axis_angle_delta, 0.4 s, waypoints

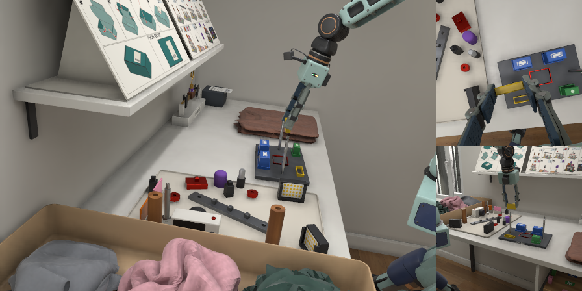R 485 -7 198, 24 14 -96, 51 -86 0, 50. Base. Camera 81 995 530, 50 -78 -38, -82 -57 9

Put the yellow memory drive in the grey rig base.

position: -4.2 -4.5 -6.1; rotation: -0.55 0.82 0.18 0.4; gripper: 4.0
base: 0.0 0.1 0.0
